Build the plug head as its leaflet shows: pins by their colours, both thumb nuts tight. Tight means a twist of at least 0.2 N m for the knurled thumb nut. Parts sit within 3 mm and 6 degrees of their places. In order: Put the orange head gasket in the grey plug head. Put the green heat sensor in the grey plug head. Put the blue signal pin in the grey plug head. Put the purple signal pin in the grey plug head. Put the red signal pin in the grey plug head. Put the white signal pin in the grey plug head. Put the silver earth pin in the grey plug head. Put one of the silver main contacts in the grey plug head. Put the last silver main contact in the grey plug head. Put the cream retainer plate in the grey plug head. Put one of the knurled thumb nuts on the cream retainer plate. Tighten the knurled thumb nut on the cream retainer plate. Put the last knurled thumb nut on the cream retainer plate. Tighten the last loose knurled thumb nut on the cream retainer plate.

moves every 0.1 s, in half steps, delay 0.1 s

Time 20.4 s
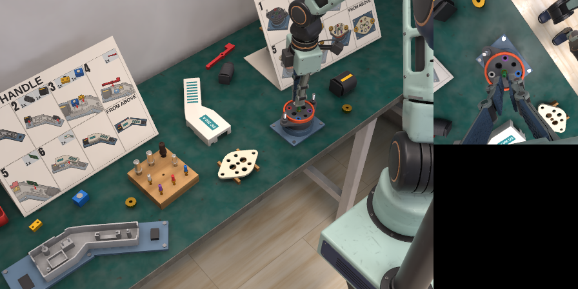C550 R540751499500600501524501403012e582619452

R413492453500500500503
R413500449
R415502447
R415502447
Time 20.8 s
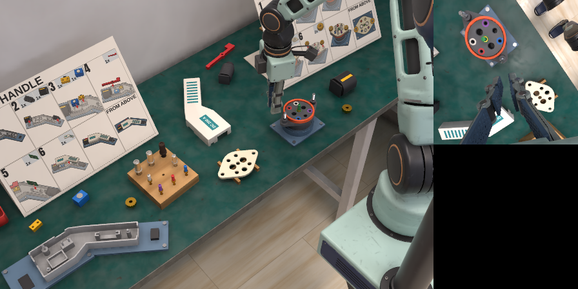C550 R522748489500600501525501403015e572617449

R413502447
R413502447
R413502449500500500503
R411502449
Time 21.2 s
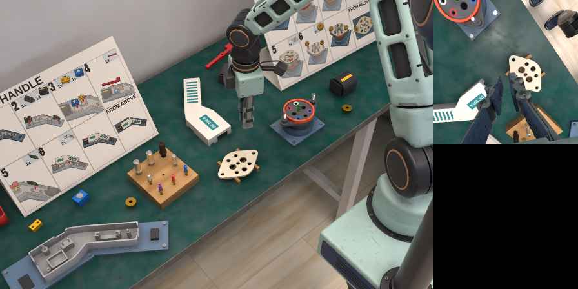C550 R503748478500600501525501403015e560618447

R411502447498500502503
R411502445e450520497
R413502447e448520495
R417508449e444524491
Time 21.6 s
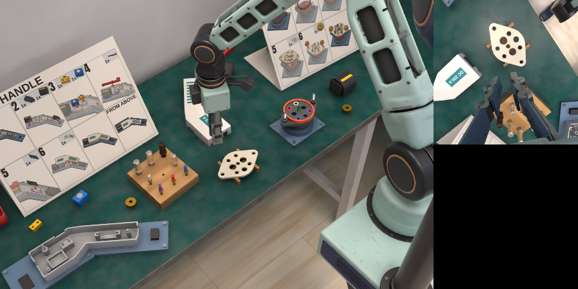C550 R484749466500600500524500403019e548622445

R421516453e444528491
R442528467500498500504e452530495
R468532482e468524500
R488522492500500502497e486514502
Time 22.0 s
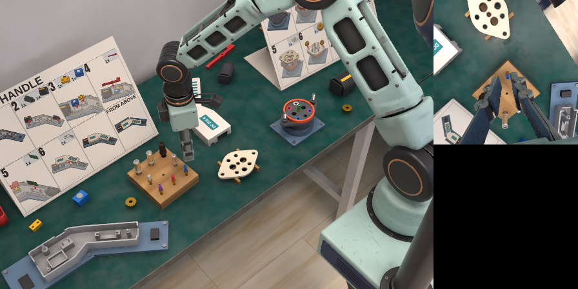C550 R467752456501600500525500403023e535628444

Re498502500
hold
hold
hold
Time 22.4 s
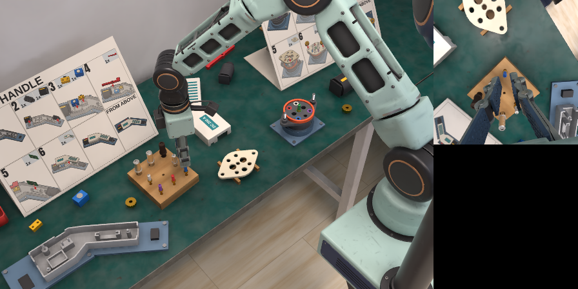C550 R466755455500600500525500403020e533630444

hold
R500518502
R500538504
R500546502
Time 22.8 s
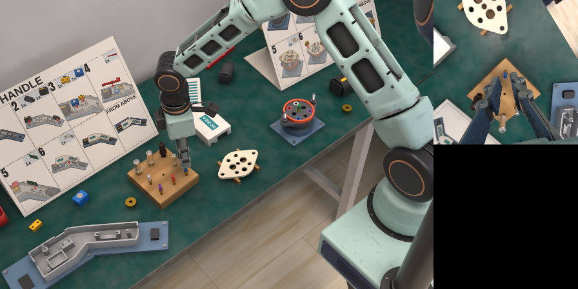C550 R466758455500600500525500403020e533630444

R500540500
R500522498
hold
R500500500
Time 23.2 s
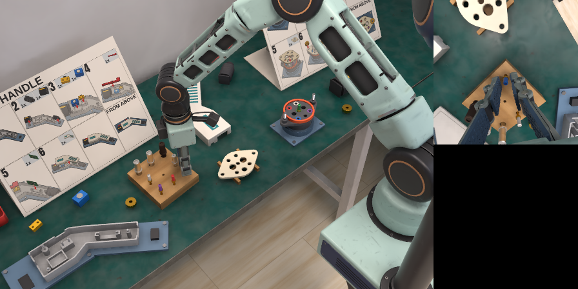C550 R466765455500600500525500403020e530635446

hold
R500500500500500500480
hold
hold
hold
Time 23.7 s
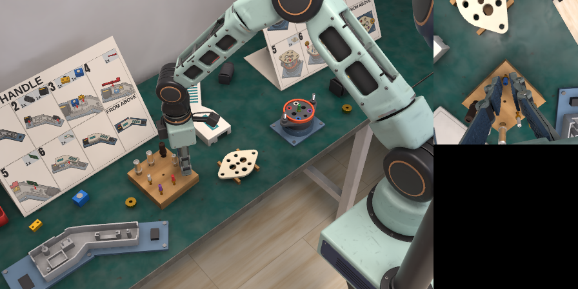C550 R466765455500600500525500403013e530635446

hold
hold
hold
hold
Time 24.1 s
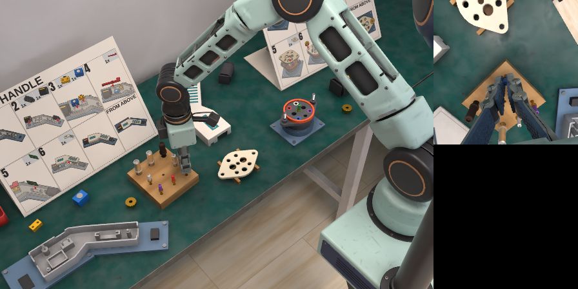C550 R466765455500600500525500403007e530635446

R500498500
R500480500
R502458500
R502430500
R504414502
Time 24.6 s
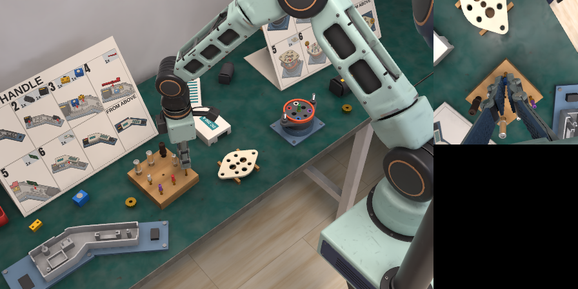C550 R466758455500600500525500403006e532632445

R524414514
R550426525
R574450537
R587472541e568466503
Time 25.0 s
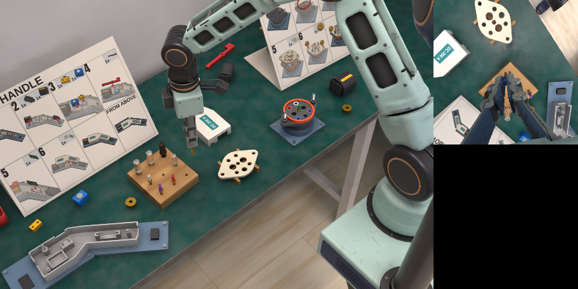C550 R474741459499600501525501403006e542621441

R593490545e564476505
R595498547e560480503
R595502549
R593500549
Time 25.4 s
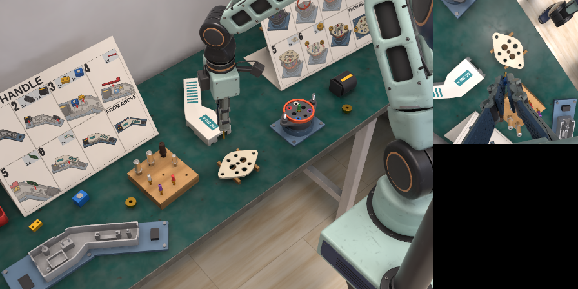C550 R494739469499600500525500403006e557615442

R593500547
R595500547
R595500549
R593500551
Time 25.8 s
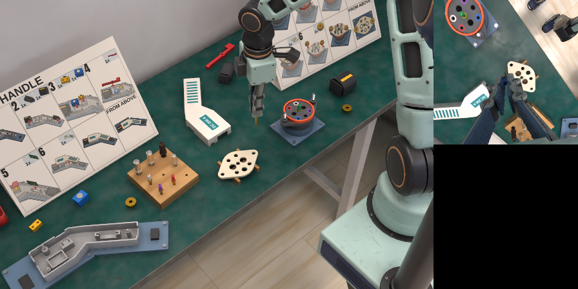C550 R515739480499600500525500403006e568612441

R593500549
R589502547
R581516541
R564534535
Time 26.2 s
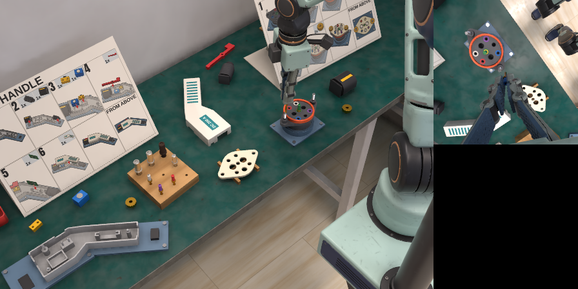C550 R534739490500600500525500403006e578611442

R536544520
R510544504
R500528496
hold
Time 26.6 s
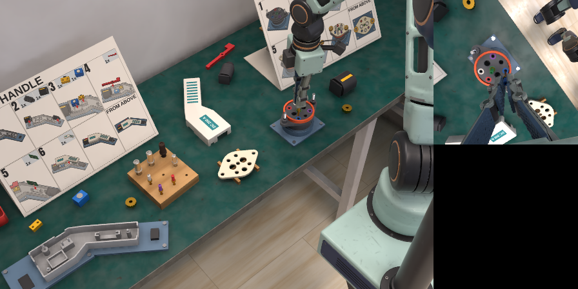C550 R541748493500600500525500403006e581615447

hold
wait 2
R500502502
hold
R502504502
